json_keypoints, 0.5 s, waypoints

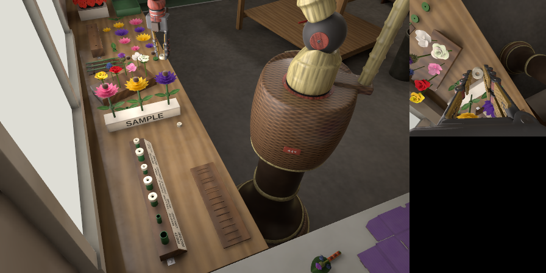R -118 -645 1082, 0 -1 -100, -9 100 -1, 29. Base. Camera 936 -107 1772, -65 -21 -73, -30 95 0
{"arm": {"points": [-117.2, -643.9, 1201.7, -115.6, -669.1, 1081.8, -119.8, -620.1, 1081.5]}, "base": [0.0, 0.0, 0.000]}

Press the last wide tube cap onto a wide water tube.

{"arm": {"points": [67.4, -568.9, 1277.8, 70.4, -588.8, 1157.7, 64.3, -548.1, 1157.9]}, "base": [0.1, 0.1, 0.000]}
